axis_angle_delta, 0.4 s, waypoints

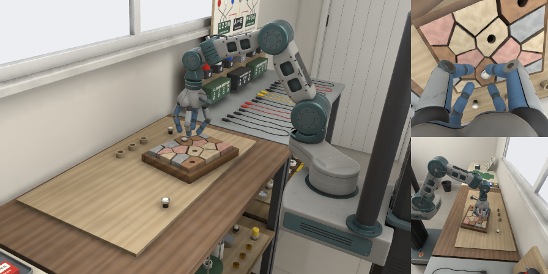R 594 -70 108, 1 0 -100, 95 30 1, 50, tips 0 -29 158, 29 0 157, 0 40 163, -29 0 157. Base. Camera -81 1128 719, 41 -81 -42, -88 -48 6

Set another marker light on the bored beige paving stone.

position: 10.1 -6.6 -0.4; rotation: -0.21 -0.37 0.91 5.7; gripper: 3.9; thumb: 0.0 0.0 0.0; index: 0.0 0.0 0.0; middle: 0.0 -1.0 -0.4
base: 0.0 0.0 0.0
